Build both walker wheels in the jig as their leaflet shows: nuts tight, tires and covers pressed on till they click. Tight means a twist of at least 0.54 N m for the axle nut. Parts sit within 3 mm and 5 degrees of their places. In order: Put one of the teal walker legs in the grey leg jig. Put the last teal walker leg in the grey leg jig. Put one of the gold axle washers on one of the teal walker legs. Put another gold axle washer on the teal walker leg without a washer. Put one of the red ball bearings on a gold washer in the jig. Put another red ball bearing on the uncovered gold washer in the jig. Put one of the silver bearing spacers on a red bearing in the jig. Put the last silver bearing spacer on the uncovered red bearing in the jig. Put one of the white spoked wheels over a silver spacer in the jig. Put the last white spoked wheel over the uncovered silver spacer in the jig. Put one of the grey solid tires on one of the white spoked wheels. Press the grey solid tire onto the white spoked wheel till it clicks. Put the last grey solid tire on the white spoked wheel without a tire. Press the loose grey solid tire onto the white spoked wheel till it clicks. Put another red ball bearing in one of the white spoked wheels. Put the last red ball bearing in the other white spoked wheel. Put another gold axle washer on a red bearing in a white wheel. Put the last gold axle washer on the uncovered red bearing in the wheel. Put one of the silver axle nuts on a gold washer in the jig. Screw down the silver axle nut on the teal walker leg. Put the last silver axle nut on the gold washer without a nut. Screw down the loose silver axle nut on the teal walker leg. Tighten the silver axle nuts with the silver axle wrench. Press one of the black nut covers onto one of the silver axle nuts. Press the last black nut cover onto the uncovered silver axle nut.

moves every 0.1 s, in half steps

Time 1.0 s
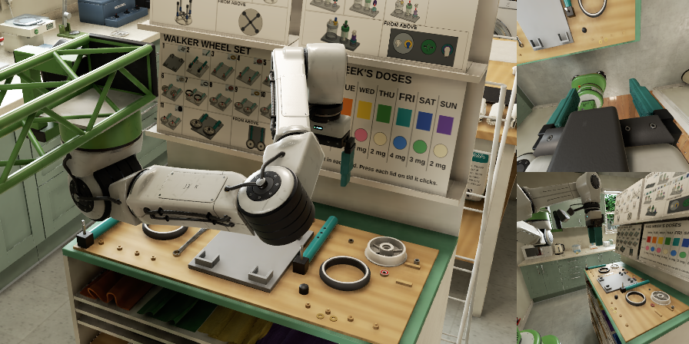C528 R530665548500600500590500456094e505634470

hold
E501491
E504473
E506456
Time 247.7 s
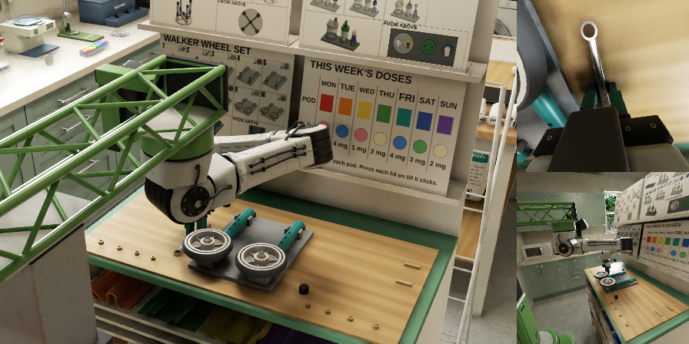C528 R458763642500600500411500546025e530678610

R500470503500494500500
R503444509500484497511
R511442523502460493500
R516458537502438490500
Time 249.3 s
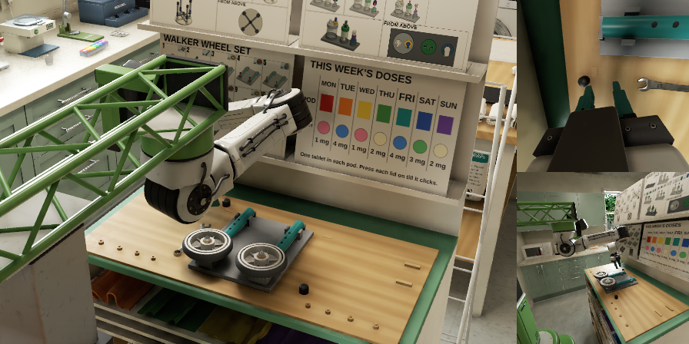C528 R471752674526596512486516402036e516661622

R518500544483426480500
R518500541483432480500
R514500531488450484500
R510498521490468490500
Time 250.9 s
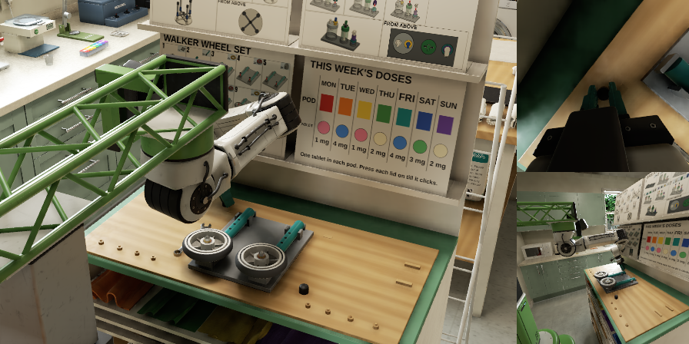C528 R478761685534593515540500408023e510666627

hold
hold
hold
R493482481
R487464460500504500500
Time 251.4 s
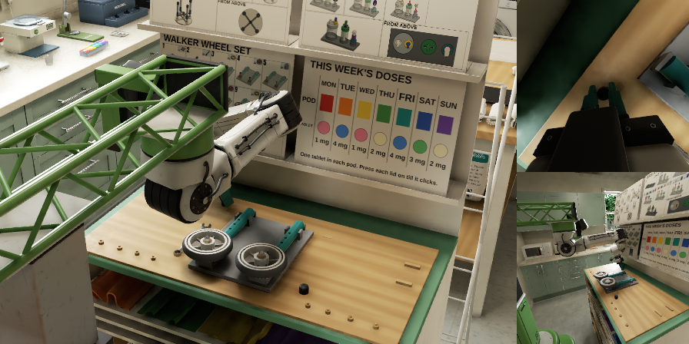C528 R477758683534593515540500408022e511665626

R486456425500510500500
R486460394500514500500
R488460378500516500500
R488458372499518501500
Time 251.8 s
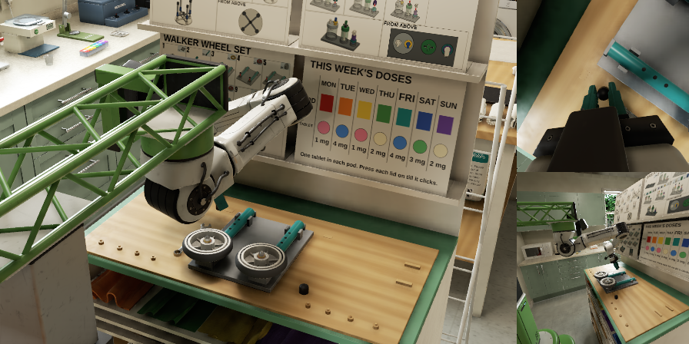C528 R474750661535593512531501405022e516655621

R488458372497518500500e525462468
R487458371497518500500e519466471
R485460372499518499500e517468475
R488458372500518500500e513474476
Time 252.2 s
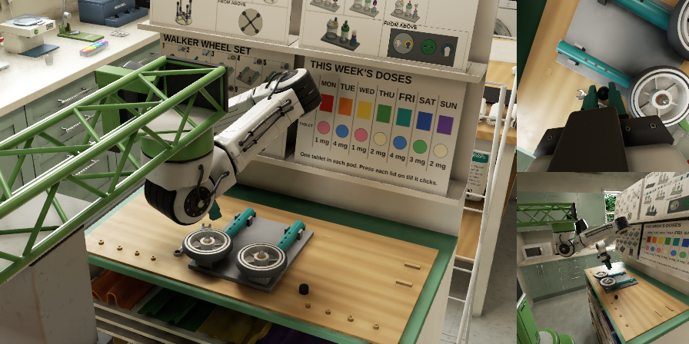C528 R472742637536593508520501402022e521647614

R488460375497518500500e522502479
R489462385499518499500e516508488
R492472411499514499500
R493480438499508499500
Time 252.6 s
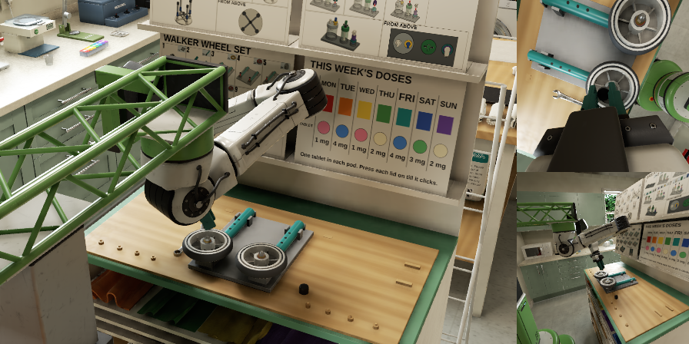C528 R470734614537593504508501400022e524646611

R496490467
R499496490500502500500
hold
R500500500
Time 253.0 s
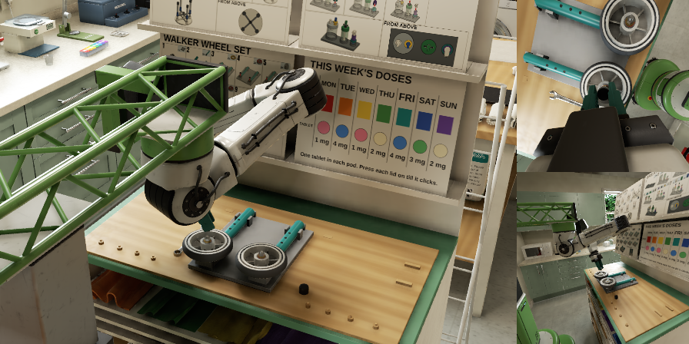C528 R470733610537593503506500400022e523645611

R499502499
R499508499
R499516499
R499520499
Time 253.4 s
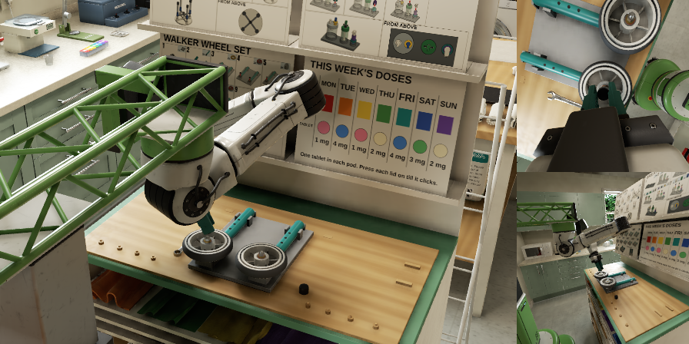C528 R470735610537593503506500400022e523647612

R500522500
R500518500
R500514500
R500512500
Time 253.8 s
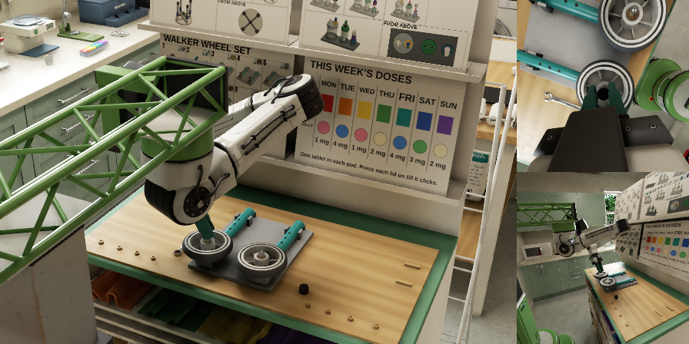C528 R470739610537593503507500400022e522650614

R500512500
R499510499
R500508500
R500506500
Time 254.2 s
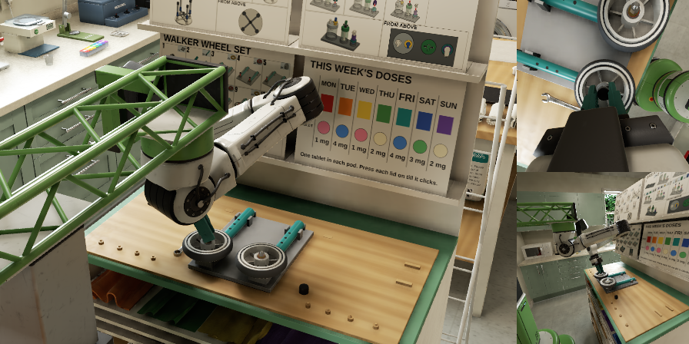C528 R470741610538593502506500400022e522652615

hold
R499502501
R500500500
R500498500
hold
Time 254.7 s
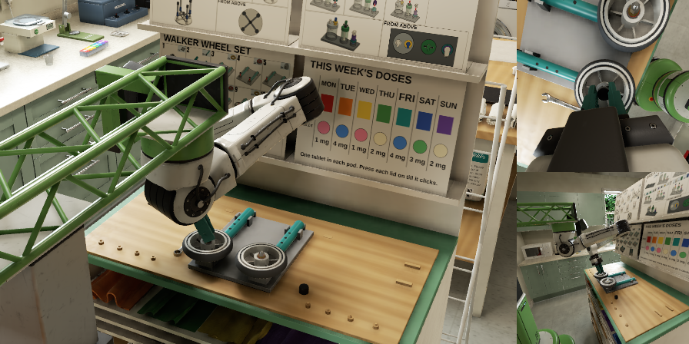C528 R470741610537593502507500400022e522652614

hold
R499498501500500500515
R499498501500500500514
hold
hold
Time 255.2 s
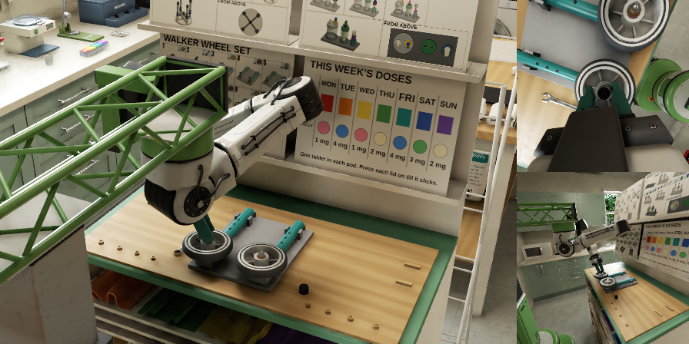C528 R469741610537593502507500400036e522651615

hold
hold
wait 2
R494474497
R497452494500500503500
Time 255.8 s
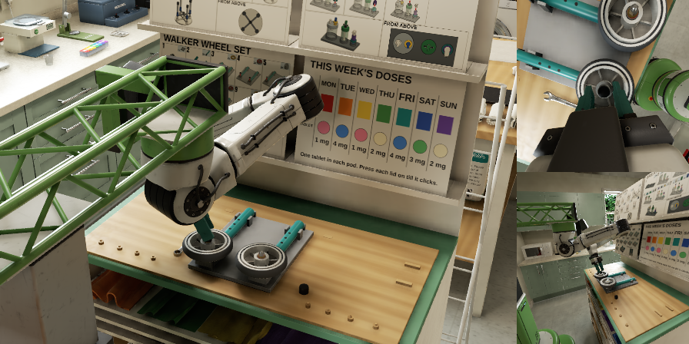C528 R469737610537593503507500400036e522650614

R534454489500500508500
R577472484500500514500
R599486479498500518500e600460318
R604494478498500518500e581466302
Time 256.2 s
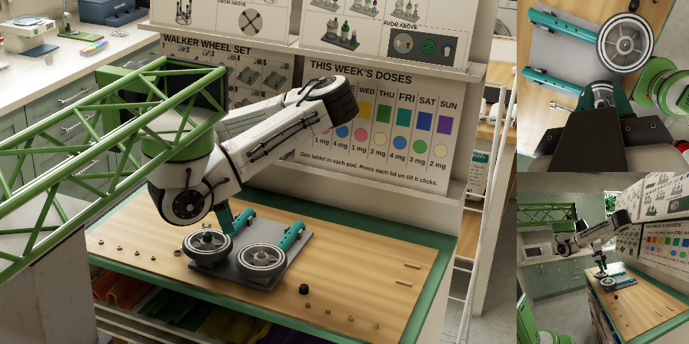C528 R485732606527596502507500400036e538641589

R605498474500500517500e562486296
R607500464500500517500
R604500452498500518500
R604500441498500518500e495520293
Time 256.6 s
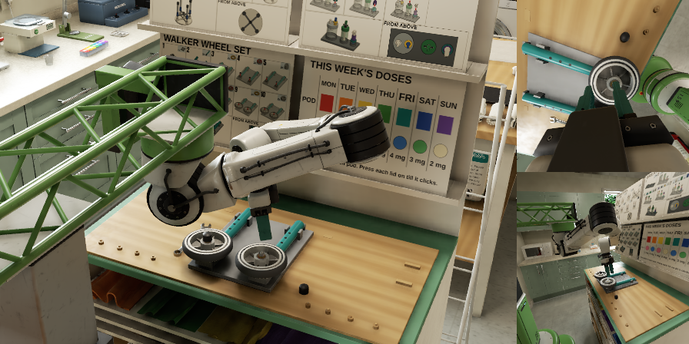C528 R504732600516599501506500400036e547640545

R602504433498500518500e480538303
R598516428500498520500
R582540435500498517500
R552576459498500510500
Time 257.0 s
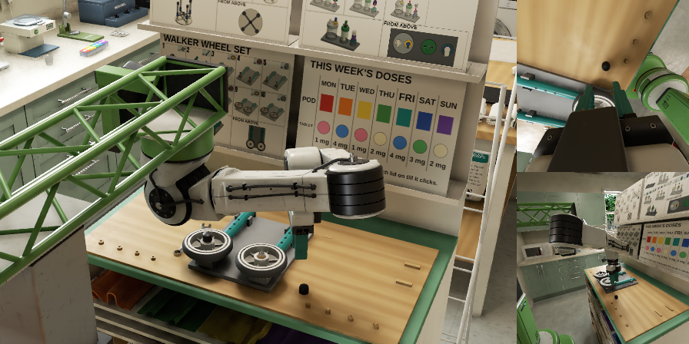C528 R526738584501600501507501400036e541649509

R523594481499500504500
R506582494
R500552497
R500524500
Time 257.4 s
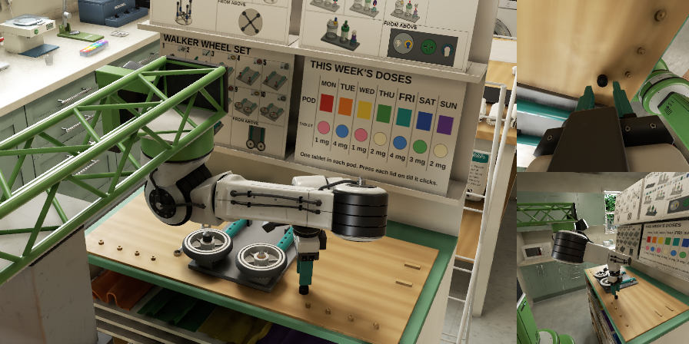C528 R527753583500600500507500400036e544660509

R500506500
hold
hold
R500518500
R501538501
